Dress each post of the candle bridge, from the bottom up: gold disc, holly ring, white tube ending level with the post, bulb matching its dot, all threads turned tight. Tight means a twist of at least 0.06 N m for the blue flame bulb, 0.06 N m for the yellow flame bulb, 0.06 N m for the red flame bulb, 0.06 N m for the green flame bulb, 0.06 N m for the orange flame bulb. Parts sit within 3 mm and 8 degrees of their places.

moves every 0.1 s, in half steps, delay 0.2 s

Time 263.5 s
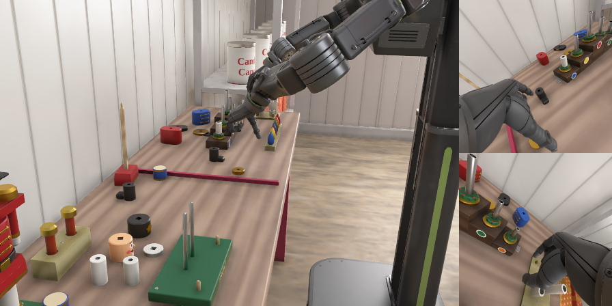C520 R526600693501600499410501543022t513515605i513563606m505537562r492534556l482533550e612521700 L510602568511596525594498465061t513510603i512411604m505464562r492466556l482467550e546536479

R463520629502536501500e447522487
R464528619502532501500
R473536590502524501500
R481540559
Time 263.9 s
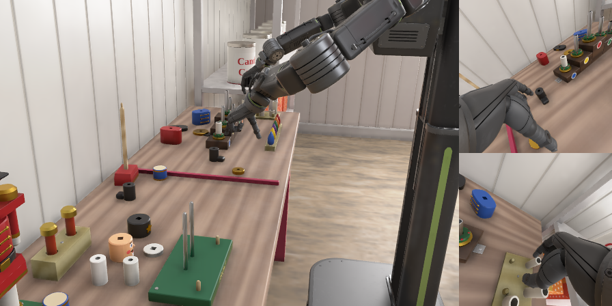C520 R520603715501600499421501561022t513515605i513563606m505537562r492534556l482533550e605524698 L510602568511596525594498465061t513510603i512411604m505464562r492466556l482467550e546537479

R491530529
hold
hold
R501500498502500501500
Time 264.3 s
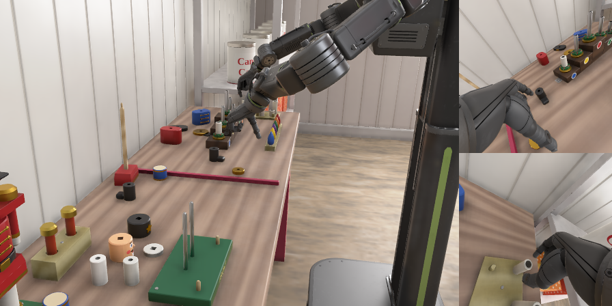C520 R517609723501600499425501566022t513515605i513563606m505537562r492534556l482533550e600528696 L510602568511596525594498465061t513510603i512411604m505464562r492466556l482467550e546537479

hold
hold
hold
R501498496
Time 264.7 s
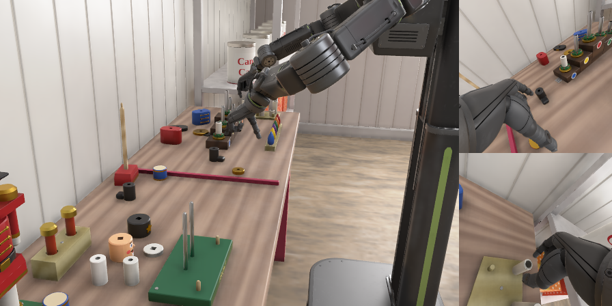C520 R517609723500600500425500566022t513515605i513563606m505537562r492534556l482533550e600528696 L510602568511596525594498465061t513510603i512411604m505464562r492466556l482467550e546537479

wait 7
R501498496
hold
hold
hold
hold
hold
hold
R501496498
R501500498t500505500i500495500
R498512499
R497520501t500505500i500494500
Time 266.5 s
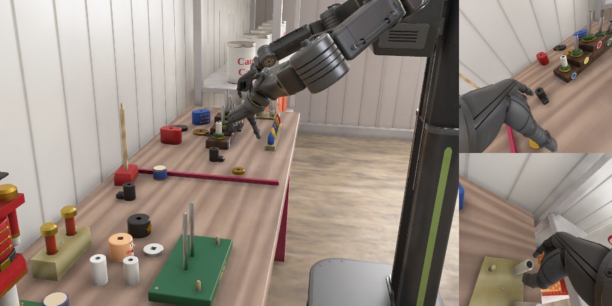C520 R517609722500600500425500566022t513515605i513563606m505537562r492534556l482533550e600528695 L510602568511596525594498465061t513510603i512411604m505464562r492466556l482467550e546537479

R497522501t500504500i500494500
R500516500t500504500i500494500
R501508498t500504500i500494500
Rt500504500i500494500
